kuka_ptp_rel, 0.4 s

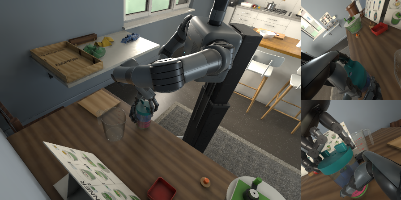R joints 19 33 -73 106 31 -10 71, 359 155 59, -38 82 -42, 91 42 -1, 80, tips 16 -3 124, 28 93 125, 6 94 125, -17 92 121. L joints 82 57 -101 105 -73 92 28, 356 161 141, 0 -1 -100, 85 -52 1, 85, tips 16 4 124, 28 -97 125, 6 -98 124, -13 -42 57. Torso joints 763. Base. Camera 436 794 747, -12 -75 -65, -99 8 10

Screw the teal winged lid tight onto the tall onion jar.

R: GRIP(65.2)
L: PTP_REL {A1 5.06, A2 -4.06, A3 -2.19, A4 8.99, A5 -17.60, A6 4.16, A7 -23.33}
L: GRIP(70.3)
